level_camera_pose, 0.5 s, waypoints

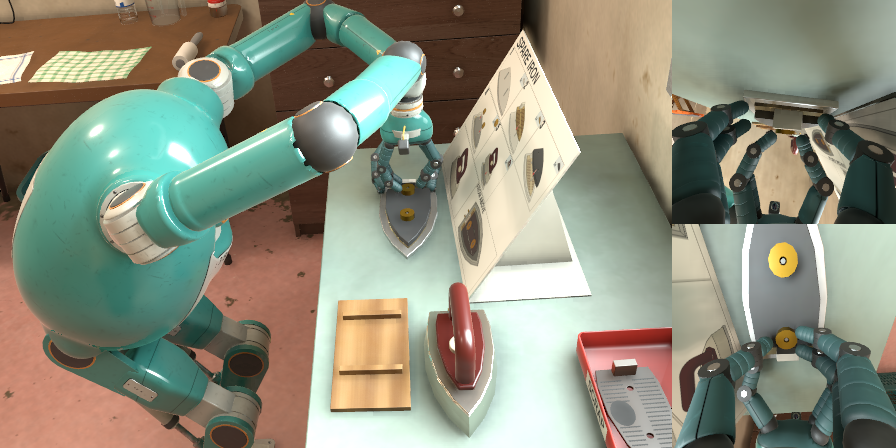R 60 781 1182, 0 100 1, -100 0 9, 24, tips 0 -21 145, 12 20 146, -12 20 146. L 55 806 1213, -8 61 -79, 100 6 -6, 76, tips 0 47 145, 12 -46 147, -12 -46 147. Base. Camera 830, -6 59 81, 100 9 0
R515695546500600501400500509024t500500500i500500500m500500500 L514701553492561421600506494076t500500500i500500500m500500500 B500500500

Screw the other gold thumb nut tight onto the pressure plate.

R515695546500600500450500413025 L513704553490561422599509494062t500497501i500505500
